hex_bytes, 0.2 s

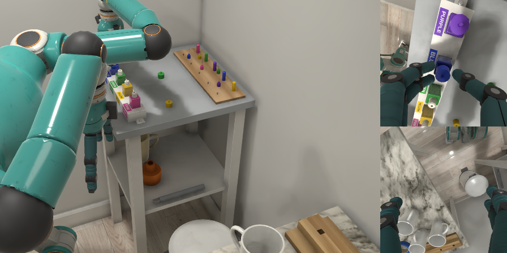R -170 606 692, 0 100 0, 0 0 100, 126, tips 0 -75 146, 12 74 147, -12 74 147. L -242 760 1377, 0 100 0, 79 0 62, 27, tips 0 22 145, 12 -21 147, -12 -21 147. Base. Camera 847, 1 60 80, 100 -2 0

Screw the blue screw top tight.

8008008008008008000008008008008008008008008008008097F98027FD8012F5CAA800800800800800800800800800800800800
